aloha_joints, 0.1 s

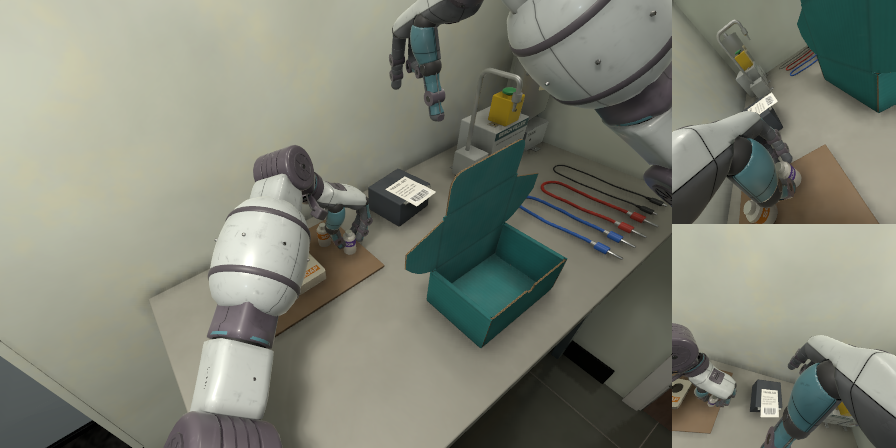R joints 97 19 -42 97 39 -110 45, 802 -38 1226, 0 0 -100, 100 0 0, 85, tips 21 -14 152, 22 130 152, 9 54 93. L joints 75 23 -37 76 69 -80 -40, 841 86 905, 0 0 -100, -35 94 0, 23, tips 22 -35 153, 34 -79 154, 9 -78 155. Torso joints 469. Base. Camera 276 252 1471, 73 -18 -67, -31 -95 -8
[1.316, 0.403, -0.653, 1.319, 1.202, -1.393, -0.700, 0.20, 0.022, -0.035, 0.153, 0.034, -0.079, 0.154, 0.009, -0.078, 0.155, 1.685, 0.330, -0.731, 1.688, 0.672, -1.923, 0.788, 0.72, 0.021, -0.014, 0.152, 0.022, 0.130, 0.152, 0.009, 0.054, 0.093, 0.469, 0.000, 0.000, 0.000]

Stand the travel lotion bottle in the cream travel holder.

[1.334, 0.411, -0.645, 1.338, 1.211, -1.420, -0.680, 0.06, 0.023, -0.048, 0.150, 0.033, -0.073, 0.153, 0.009, -0.072, 0.153, 1.685, 0.330, -0.731, 1.689, 0.672, -1.924, 0.789, 0.72, 0.021, -0.014, 0.152, 0.022, 0.130, 0.153, 0.009, 0.054, 0.093, 0.469, 0.000, 0.000, 0.000]
